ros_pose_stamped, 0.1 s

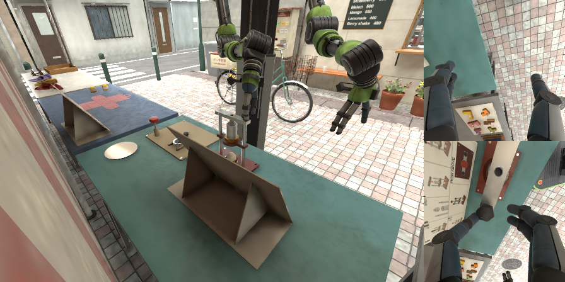R 667 -30 1061, 0 0 -100, -98 20 0, 47, tips 0 -35 146, 12 30 146, -12 30 147. L 662 325 1030, 0 0 -100, -58 82 0, 126, tips 0 75 145, 12 -74 147, -12 -74 147. Base. Camera 1359 -37 1358, -84 -16 -52, -17 98 -4
right_pose: {position: {x: 0.6668, y: -0.0296, z: 1.0612}, orientation: {x: -0.634, y: 0.774, z: 0.000, w: 0.002}}
right_gripper: {position: 0.0474}
right_thumb: {thumb_x: 0.0000, thumb_y: -0.0345, thumb_z: 0.1460}
right_index: {index_x: 0.0115, index_y: 0.0301, index_z: 0.1463}
right_middle: {middle_x: -0.0115, middle_y: 0.0297, middle_z: 0.1467}
left_pose: {position: {x: 0.6619, y: 0.3254, z: 1.0305}, orientation: {x: 0.303, y: -0.953, z: 0.001, w: 0.002}}
left_gripper: {position: 0.1261}
left_thumb: {thumb_x: 0.0000, thumb_y: 0.0752, thumb_z: 0.1454}
left_index: {index_x: 0.0115, index_y: -0.0741, index_z: 0.1465}
left_middle: {middle_x: -0.0115, middle_y: -0.0741, middle_z: 0.1465}
base: {forward: 0.0000, left: 0.0000, turn_left: 0.000}

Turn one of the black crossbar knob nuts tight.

right_pose: {position: {x: 0.6436, y: -0.0597, z: 1.0604}, orientation: {x: -0.637, y: 0.770, z: 0.000, w: 0.001}}
right_gripper: {position: 0.0442}
right_thumb: {thumb_x: 0.0000, thumb_y: -0.0317, thumb_z: 0.1453}
right_index: {index_x: 0.0115, index_y: 0.0302, index_z: 0.1463}
right_middle: {middle_x: -0.0115, middle_y: 0.0298, middle_z: 0.1467}
left_pose: {position: {x: 0.6609, y: 0.3251, z: 1.0310}, orientation: {x: 0.303, y: -0.953, z: 0.002, w: 0.003}}
base: {forward: -0.0002, left: 0.0000, turn_left: -0.001}
